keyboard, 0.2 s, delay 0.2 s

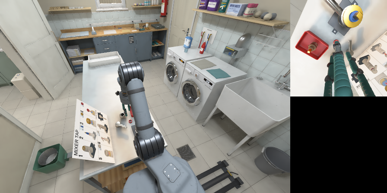R -119 696 559, 1 100 0, 20 -1 -98, 49. Base. Camera 1696, 0 69 73, 100 0 0

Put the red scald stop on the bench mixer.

> a1 f33 w2 q11
